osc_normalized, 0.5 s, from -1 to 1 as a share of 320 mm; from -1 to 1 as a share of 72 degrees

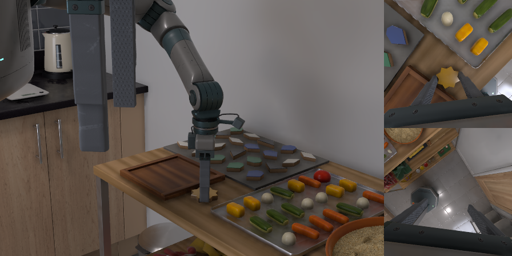R 404 -446 1331, 0 0 -100, 0 -100 0, 128. L 463 352 880, 0 0 -100, 3 -100 0, 68. Base. Camera 521 -952 1487, -7 95 -32, 100 7 1

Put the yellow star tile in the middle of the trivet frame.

[0.000, 0.000, 0.000, 0.000, 0.000, 0.000, -1.00, -0.009, 0.005, 0.090, 0.000, 0.000, 0.000, 0.00, 0.000, 0.000, 0.000]
